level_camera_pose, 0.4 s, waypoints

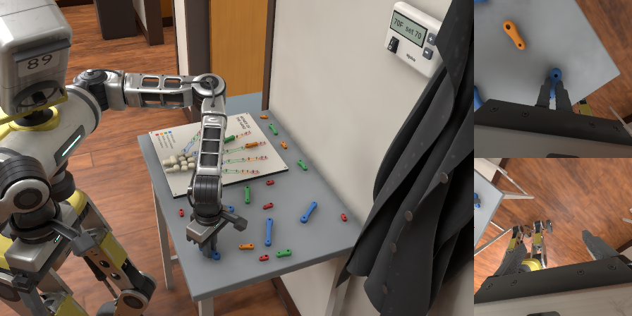R -281 615 442, 0 100 0, -24 0 -97, 110. L -57 895 732, 0 100 0, -59 0 -81, 11. Base. Camera 910, 1 63 78, 100 -1 0
R430654360500600500476500403110 L486724433500600500441500419011 B500500500

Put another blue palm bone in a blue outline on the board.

L486722433500600500441500419000
